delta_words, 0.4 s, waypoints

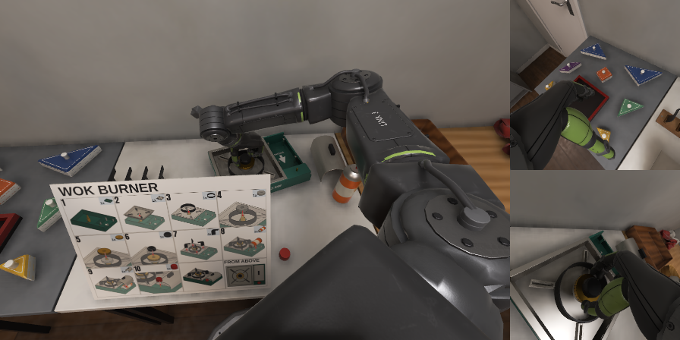R -28 526 475, -1 100 -4, 71 3 71, 49, tips 15 15 125, 24 79 125, 6 78 125, -10 41 64, -21 39 59. L -614 294 208, 35 91 21, 88 -25 -40, 96, tips 15 12 123, 21 -106 124, 4 -106 125, -13 -107 122, -28 -104 102. Base. Head -36 51. Camera 615, 0 78 63, 100 0 0

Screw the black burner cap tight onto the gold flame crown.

R right 0 tipaway 1 ccw 44 tipleft 1 close 1t500500500i500500500m500501500r500500501l500500501 L right 1t500500500 B500500500 E504499
